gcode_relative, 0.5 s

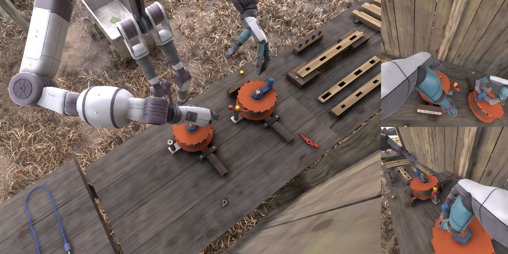R 626 -90 114, -28 44 -86, 83 55 1, 8, tips 24 37 133, 27 74 135, 9 56 78. L 577 144 212, 22 -72 -66, -96 -30 0, 119, tips 21 14 152, 30 -130 154, 6 -130 154. Base. Camera 1024 -332 910, -43 18 -88, 57 81 -11

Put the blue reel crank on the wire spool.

T1 G91 G1 X-0.9 Y0.0 Z-1.8 A0.0 B-0.1 C0.9 S0.0
